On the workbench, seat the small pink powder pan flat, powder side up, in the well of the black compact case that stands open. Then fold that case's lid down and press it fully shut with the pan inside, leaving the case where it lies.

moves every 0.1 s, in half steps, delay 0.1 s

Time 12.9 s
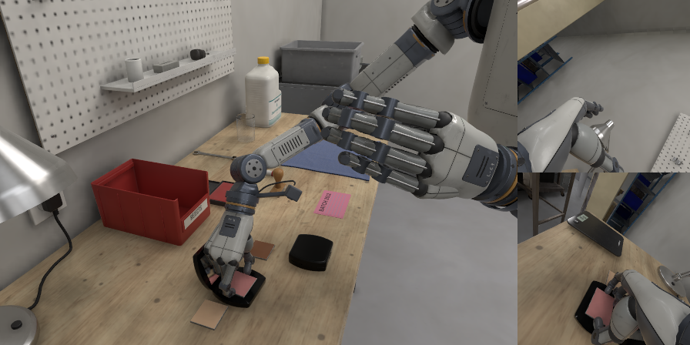C527 R490628383505600497457500410030t516516612i516577613m506545563r490543556l478542551e548561443 L527531337415487550541542581096t515512623i521394624m504394625r487393622l472396602e638578332

hold
hold
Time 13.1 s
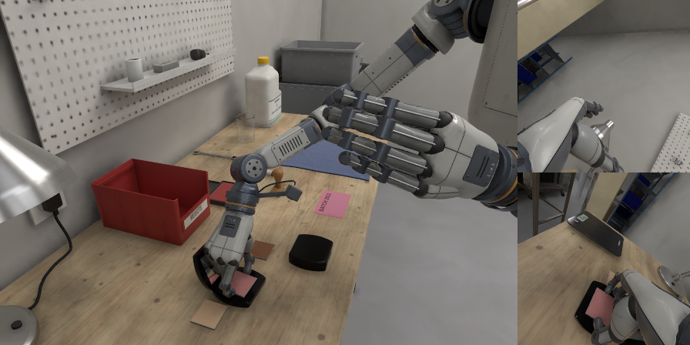C527 R490628383505600498457500410030t515516612i516577613m506545563r490543556l478542551e548561443 L527531337414487550541542581096t515512623i521394624m504394625r487393622l472396602e638578332

hold
hold
hold
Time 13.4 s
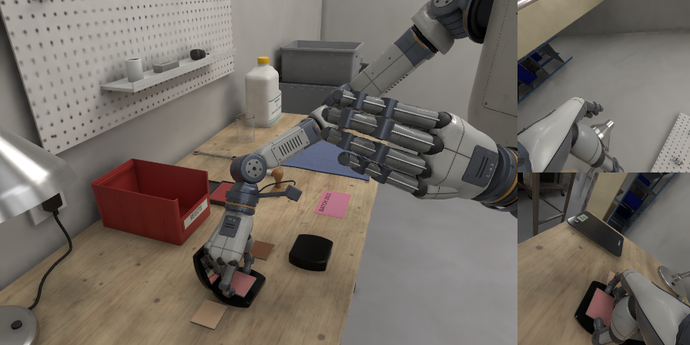C527 R490628383505600498457500410030t515516612i515577613m506545563r490543556l478542551e548561443 L527531337414487550541542581096t515512623i521394624m504394625r487393622l472396602e638578332

R500500502
hold
hold
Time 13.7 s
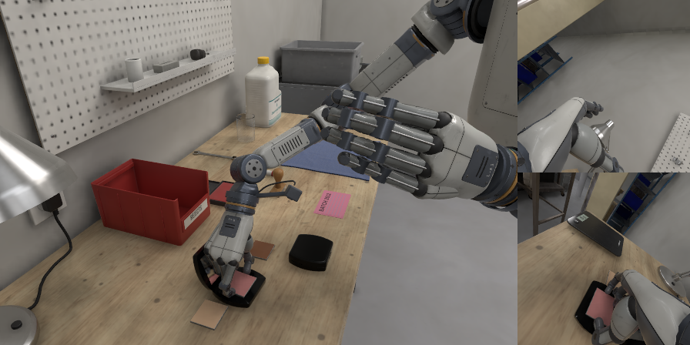C527 R490628383505600498457500410030t515516612i515577613m506545563r490543556l478542551e548561443 L527531337414487550541542581096t515512623i521394624m504394625r487393622l472396602e638578332

hold
R500500498500502500500
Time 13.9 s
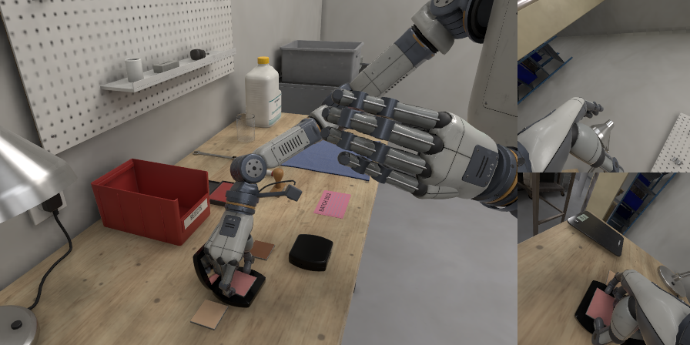C527 R490628383505600498457500410030t515516612i515577613m506545563r490543556l478542551e548561443 L527531337414487550541542581096t515512623i521394624m504394625r487393622l472396602e638578332

R503500497
R503500497500502500500
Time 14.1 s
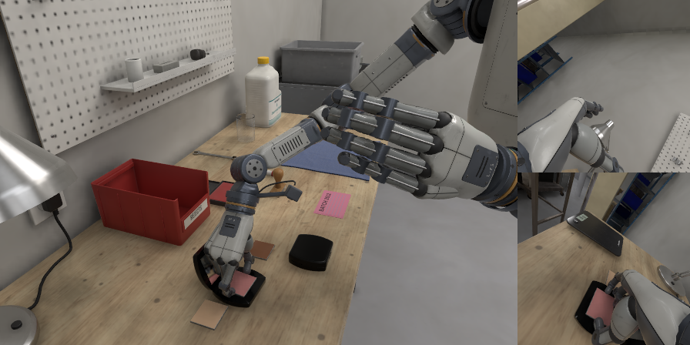C527 R490628383505600498456500410030t515516612i515577613m506545563r490543556l478542551e548561443 L527531337414487550541542581096t515512623i521394624m504394625r487393622l472396602e638578332

hold
hold
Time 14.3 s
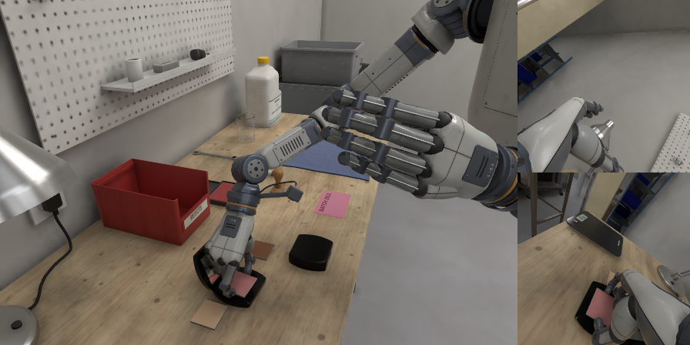C527 R490628383505600498455500410030t515516612i515577613m506545563r490543556l478542551e548561443 L527531337414487550541542581096t515512623i521394624m504394625r487393622l472396602e638578332

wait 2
Rt501505499i501495499
R500498500t500499500i500499500
R500496500t500499502i500502503
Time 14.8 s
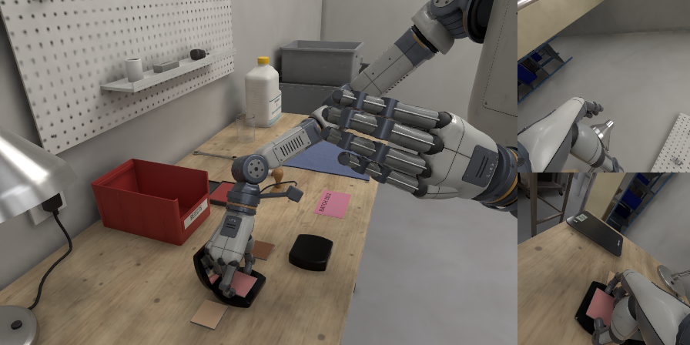C527 R490628383505600498455500410030t515516612i516577613m506545563r490543556l478542551e548561443 L527531337414487550541542581096t515512623i521394624m504394625r487393622l472396602e638578332

R500494502
R500486500t500498503m500499502r500499501l500499501
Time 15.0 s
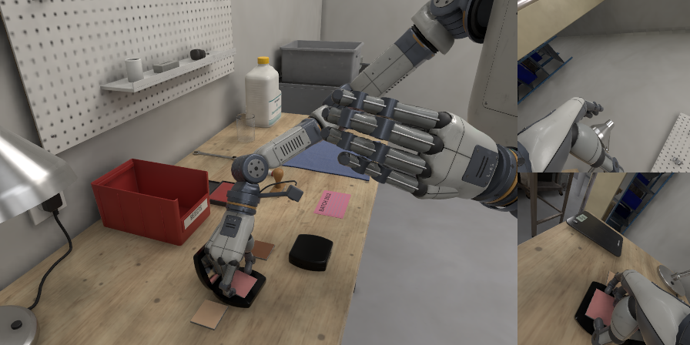C527 R490628383505600498456500410031t515515613i515578615m506545563r490543556l478542551e548561443 L527531337415487550541542581096t515512623i521394624m504394625r487393622l472396602e638578332

R500478500t500496502i500503500m500499505r500498504l500500503
R500484500t500496501i500503500m500500506l501498505
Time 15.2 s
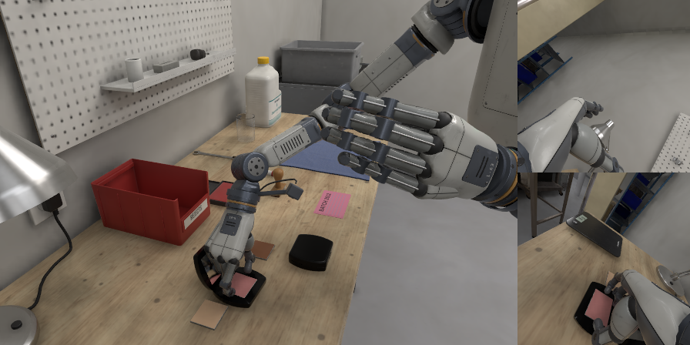C527 R490626383505600498455500410033t515514615i515579616m506545564r490542557l478541552e548561445 L527531337415487550541542581096t515512623i521394624m504394625r487393622l472396602e638578332

R500494500t500497500i500503500m500500506r500499507l501499503
Ri500502500m500500505
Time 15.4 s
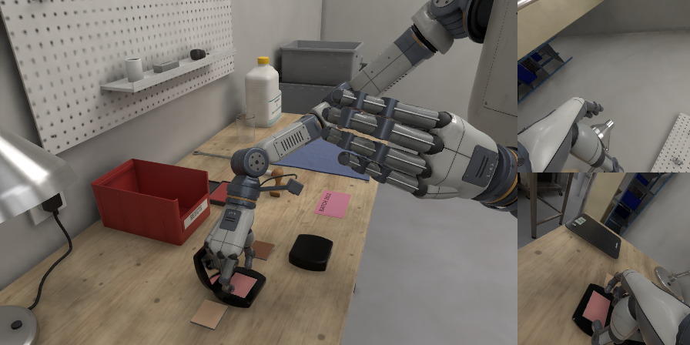C527 R490624383505600498455500410037t515511615i515582616m506545568r490541560l478540555e548561445 L527531337415487550541542581096t515512623i521394624m504394625r487393622l472396602e638578332

Rt500499500m500499505r500500504l500500502
Ri500501500r500500501
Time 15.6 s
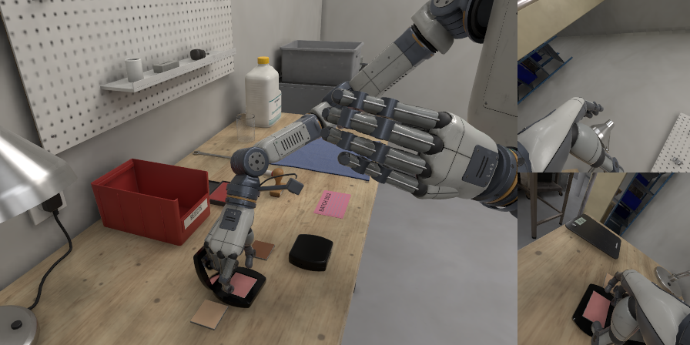C527 R490624383505600498455500410038t515511615i515583616m506544572r490541564l478540556e548561445 L527531337414487550541542581096t515512623i521394624m504394625r487393622l472396602e638578332

Rt500497502i500504503m500499506
Rt502491506i502511507m499504522l500500502
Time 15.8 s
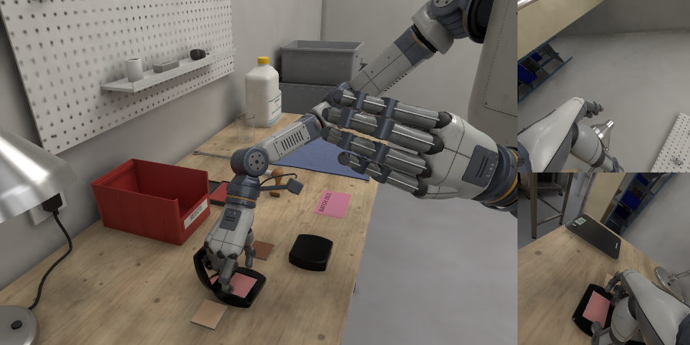C527 R490624383505600498455500410038t515510615i515583616m506544574r490541565l478540557e548561445 L527531337414487550541542581096t515512623i521394624m504394625r487393622l472396602e638578332

Rt501485508i504514509m499526543r500500501
Rt498483505i505517504m500552544l501500501
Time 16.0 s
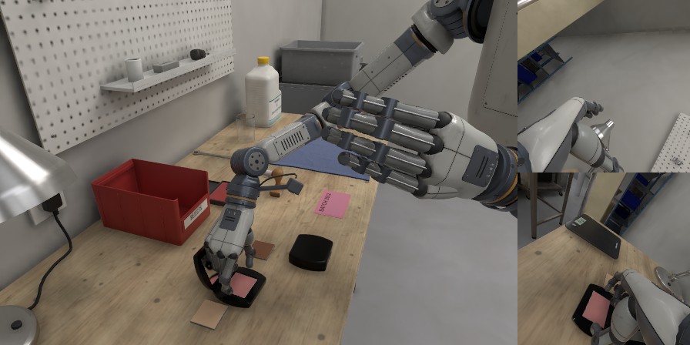C527 R490624383505600498455500410049t516504620i516592622m505544589r490541565l478540558e548561445 L527531337414487550541542581096t515512623i521394624m504394625r487393622l472396602e638578332

Rt500487502i506510501m501552527l501500501
Rt502493500i505506500m501538508r500500501
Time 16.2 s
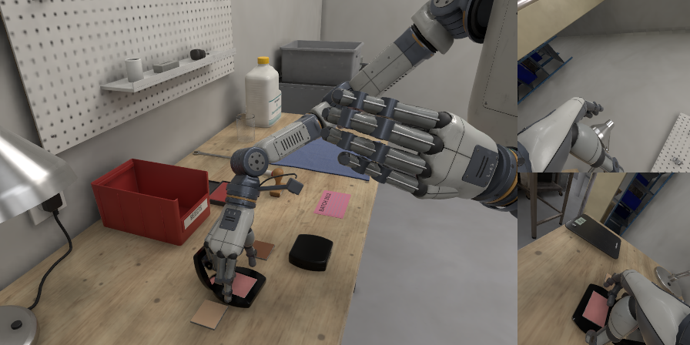C527 R490624383505600498455500410083t515493623i520602625m505579623r490541565l478540559e548561445 L527531337414487550541542581096t515512623i521394624m504394625r487393622l472396602e638578332

Rt500497500m501518500l500499501
hold
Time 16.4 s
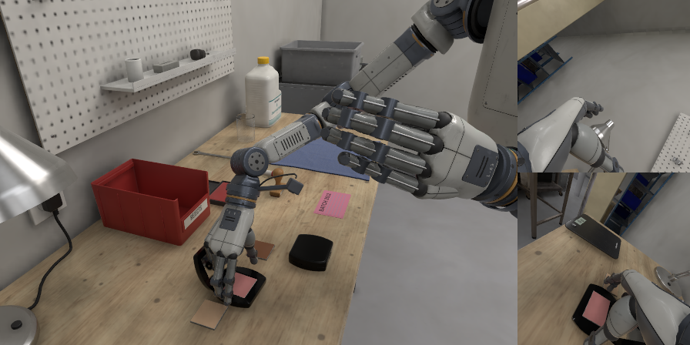C527 R490624383505600498455500410096t517488623i523606624m506602626r490541566l479540559e548561445 L527531337414487550541542581096t515512623i521394624m504394625r487393622l472396602e638578332

hold
R502490498500510500500t500505501i500494501m500494500
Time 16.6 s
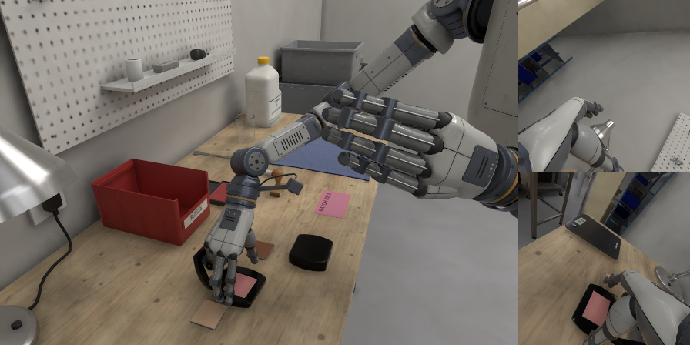C527 R490624383505600498455500410096t515488623i524605625m506606625r490540566l478539560e548561445 L527531337414487550541542581096t515512623i521394624m504394625r487393622l472396602e638578332

R505480497500520500500t500515501i500488501m500488500
R507472497502528498500t500515501m500488500
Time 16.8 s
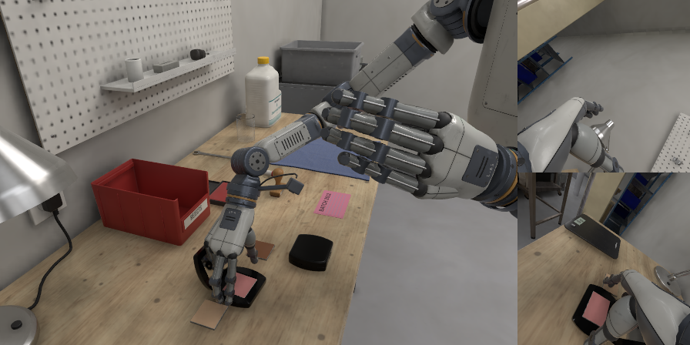C527 R490623382505600497451500413095t515491624i524600626m506603625r490540566l478539560e549561447 L527531337414487550541542581096t515512623i521394624m504394625r487393622l472396602e638578332

R507466497502534498500t500513500i500494499m500488500
R507464497502536498500t500512500i500493499m500488500
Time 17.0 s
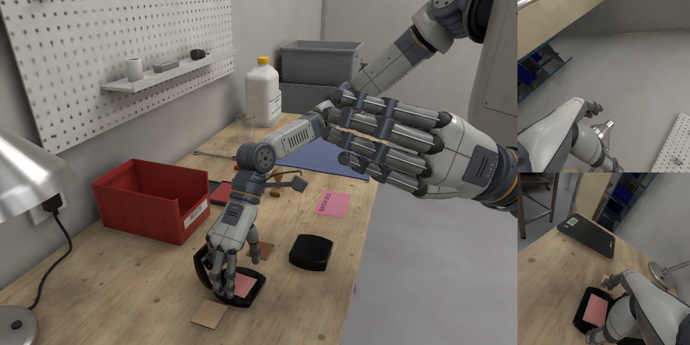C527 R491619382505600498441501419076t515502624i524592626m506594625r490540566l478539560e550561449 L527531337415487550541542581096t515512623i521394624m504394625r487393622l472396602e638578332

R505462495503536497500t500514500i500491499m500488500
R503466497503536497500t500513500i500490500m500488500
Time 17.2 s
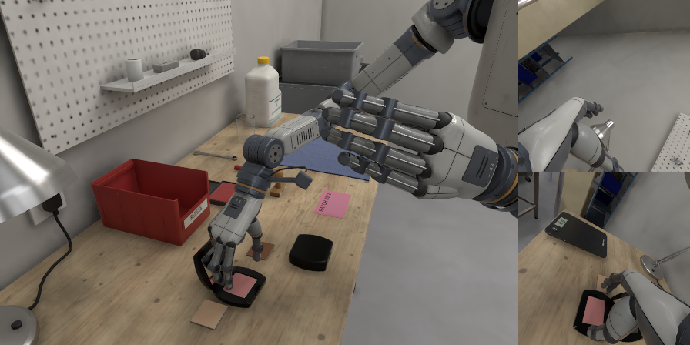C527 R492615382505600498431502428063t515509624i524588626m506586625r490540566l478539560e551562450 L527531337415487550541542581096t515512623i521394624m504394625r487393622l472396602e638578332

R498470498502538498500t500511500i500488500m500488500
R491478502502538498500t500502500i500488500m500495500
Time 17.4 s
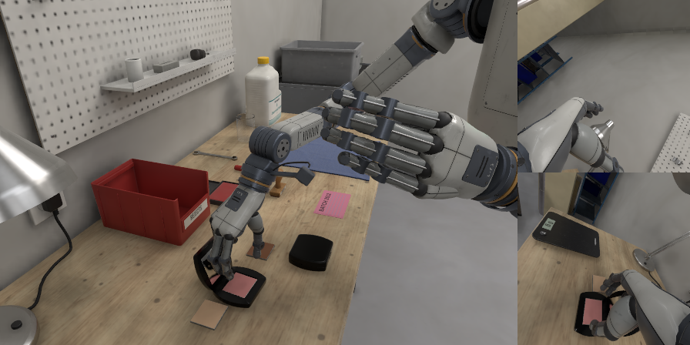C527 R492612382506600498424503436051t515516624i524583625m506581625r490540566l478539560e552562450 L527531337415487550541542581096t515512623i521394624m504394625r487393622l472396602e638578332

R482484506503536497500t500502500i500495500m500495500
R477486511503536497500t500498500m500499500
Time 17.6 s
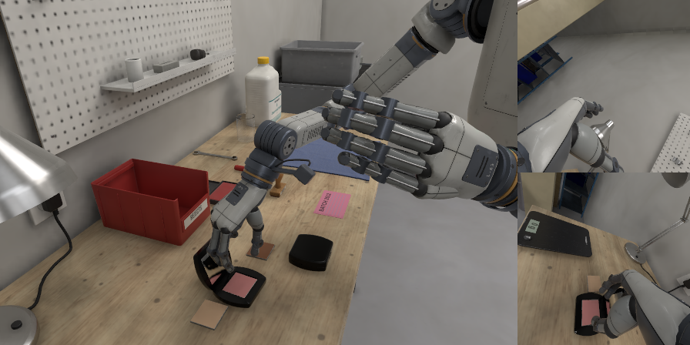C527 R491610382506600498415503448040t515520624i524576626m506574625r490540566l478539560e552563449 L527531337415487550541542581096t515512623i521394624m504394625r487393622l472396602e638578332

R477486511502536498500t500507499i500498500m500495499r500500499l501500499
R477486511502536498500t500502500m500498500r500499500
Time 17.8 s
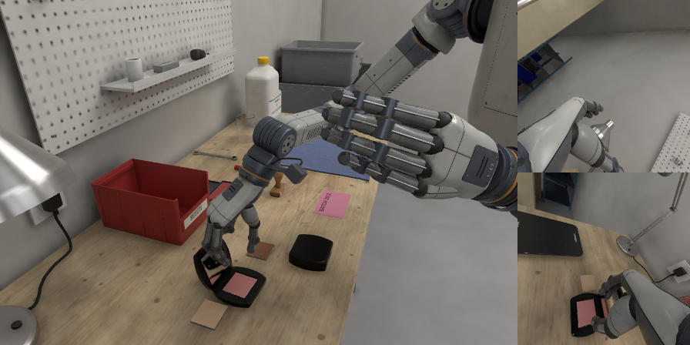C527 R489608383507600498409505460039t515520624i524574626m506573625r490540566l478539560e552563447 L527531337414487550541542581096t515512623i521394624m504394625r487393622l472396602e638578332

R477486509502536498500t500508499i500495499m500496499r500500499
R477486511502536498500t500499500i500499500m500501500r500500501
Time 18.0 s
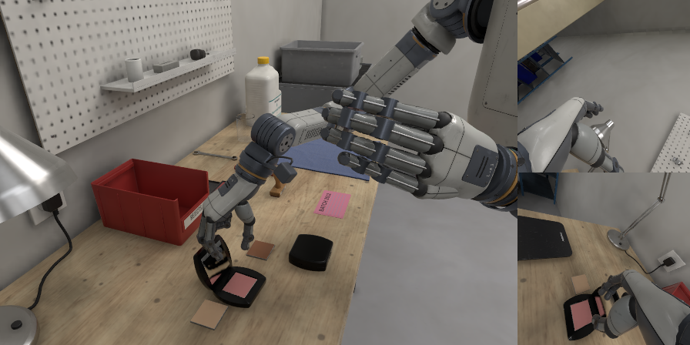C527 R486607385507600497404506473033t515523624i524572625m506571625r490540566l479539559e551564444 L527531337414487550541542581096t515512623i521394624m504394625r487393622l472396602e638578332

R477486511504538499500
R479486512504538499500l500500501
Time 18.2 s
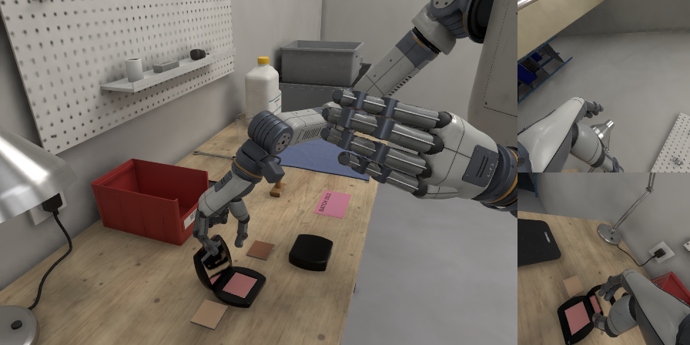C527 R484605386507600497401507487030t515525624i524570625m506570625r490540566l479539559e550564442 L527531337414487550541542581096t515512623i521394624m504394625r487393622l472396602e638578332

R477488509502536498500
R477488511502536498500
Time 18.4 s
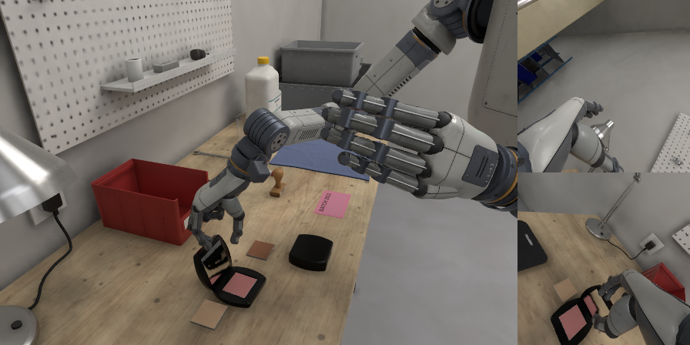C527 R481603387507600497400507505034t515523624i524571625m506572625r490540567l479539560e548563437 L527531337414487550541542581096t515512623i521394624m504394625r487393622l472396602e638578332

R476490513502536498500
R475496513502536498500r500500499
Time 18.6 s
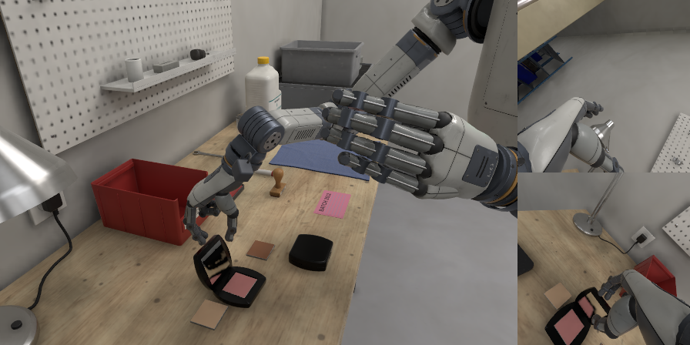C527 R478602389508600496402508519034t515522624i524571625m506572625r490540567l479539560e547562433 L527531337414487550541542581096t515512623i521394624m504394625r487393622l472396602e638578332

R473502510504536499500
R477504509504530499500
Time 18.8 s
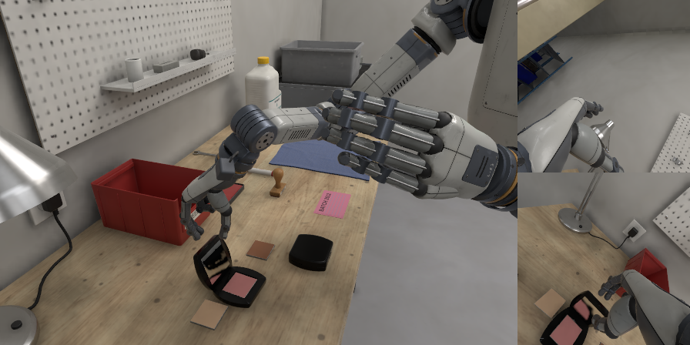C527 R475602390508600496406509532034t515522624i524571625m506572625r490540566l479539560e545560429 L527531337414487550541542581096t515512623i521394624m504394625r487393622l472396602e638578332

R486502509502520500500
R493500505500510500500
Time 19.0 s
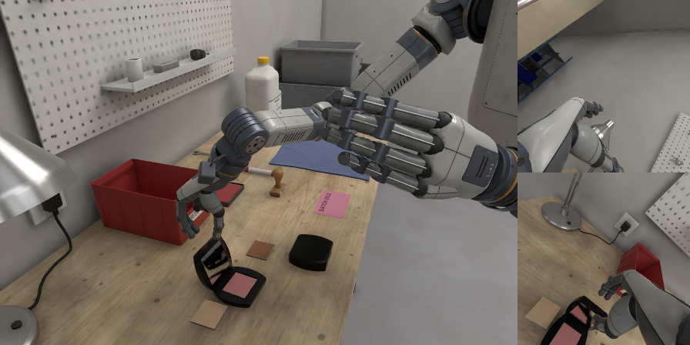C527 R473602391508600496410509542034t515522624i524571625m506572625r490540566l479539560e544559427 L527531337414487550541542581096t515512623i521394624m504394625r487393622l472396602e638578332

hold
hold
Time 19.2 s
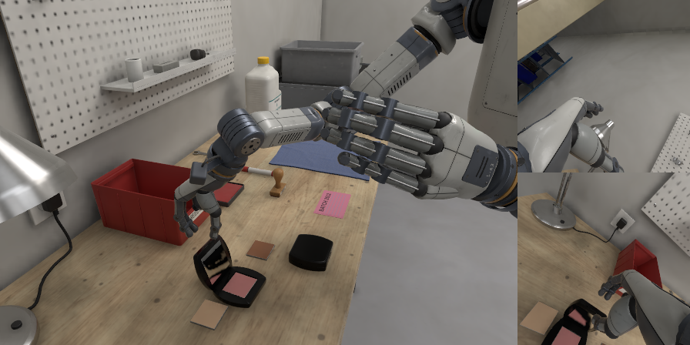C527 R473602391508600496411509544034t515522624i524571625m506572625r490540566l479539560e544558426 L527531337414487550541542581096t515512623i521394624m504394625r487393622l472396602e638578332

hold
R503518503500502500500
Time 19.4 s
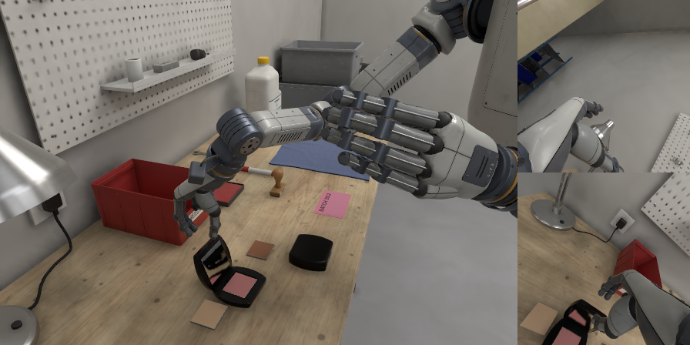C527 R473602391508600496411509544034t515522624i524571625m506572625r490540566l479539560e544558426 L527531337414487550541542581096t515512623i521394624m504394625r487393622l472396602e638578332

R505536505500504500500
R508546502
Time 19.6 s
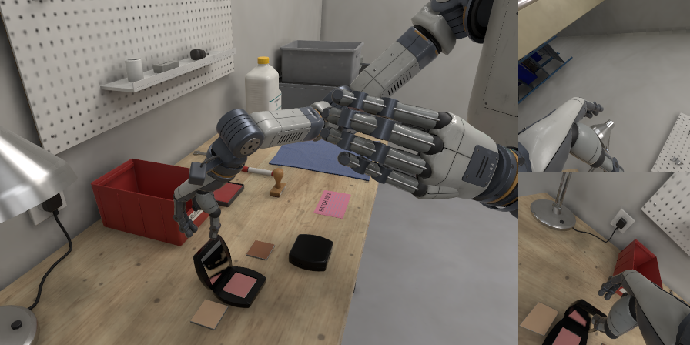C527 R473605392508600496411509545034t515522624i524571625m506572625r490540566l479539560e545559426 L527531337414487550541542581096t515512623i521394624m504394625r487393622l472396602e638578332

R507544497
R507536497
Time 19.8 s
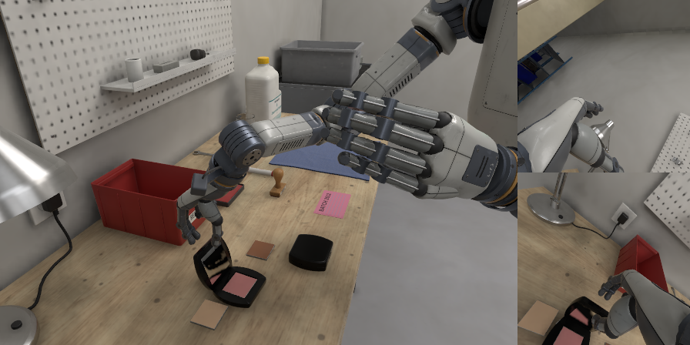C527 R473609392508600496412509546034t515522624i524571625m506572625r490540566l479539560e546560426 L527531337414487550541542581096t515512623i521394624m504394625r487393622l472396602e638578332

R505526497
R502514498
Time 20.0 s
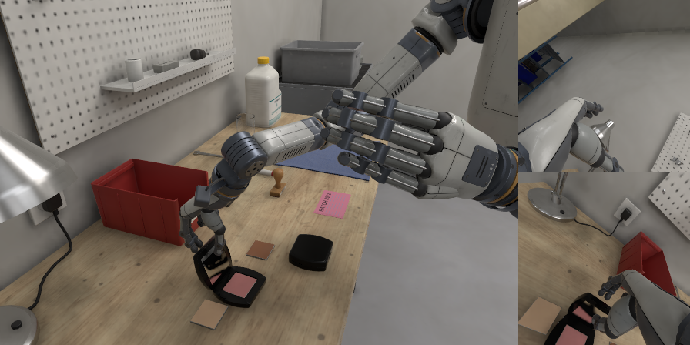C527 R474613391508600496411509546034t515522624i524571625m506572625r490540566l479539560e547561425 L527531337414487550541542581096t515512623i521394624m504394625r487393622l472396602e638578332

hold
hold
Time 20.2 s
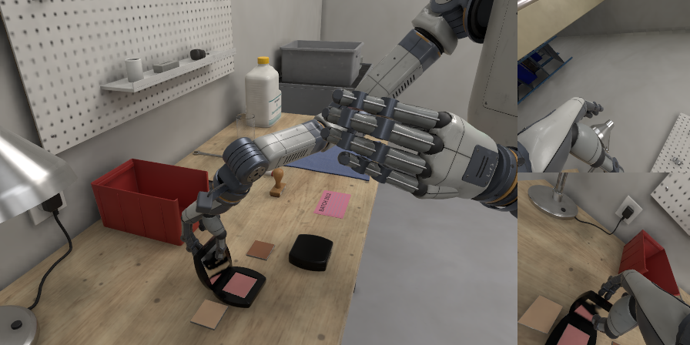C527 R475615391508600496411509546034t515522624i524571625m506572625r490540566l479539560e547561425 L527531337414487550541542581096t515512623i521394624m504394625r487393622l472396602e638578332

Rt500504500i500495500m500496500
hold
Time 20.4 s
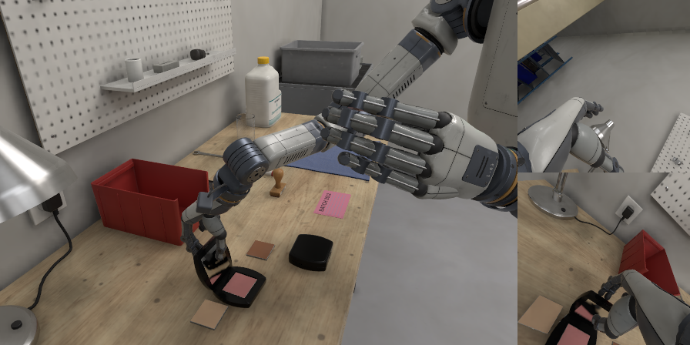C527 R475615391508600496411509546033t515523624i524570626m506571625r490540566l479539560e547561425 L527531337414487550541542581096t515512623i521394624m504394625r487393622l472396602e638578332

Ri500494500m500496500
Rt500503500i500494500m500496500
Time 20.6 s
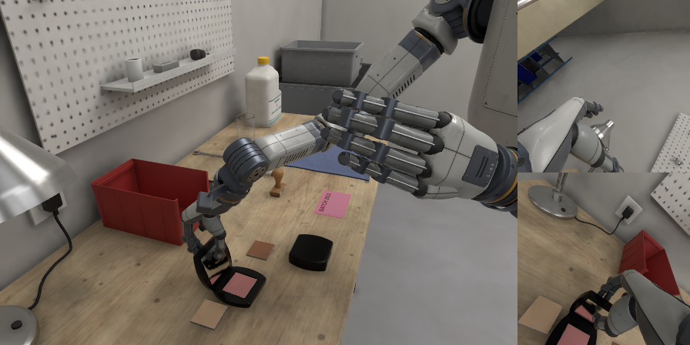C527 R475615391508600496411509546026t515526624i524566626m506568625r490540566l479539560e547561425 L527531337414487550541542581096t515512623i521394624m504394625r487393622l472396602e638578332

Rt500503501i500494500m500496501
Ri500494500m500496501
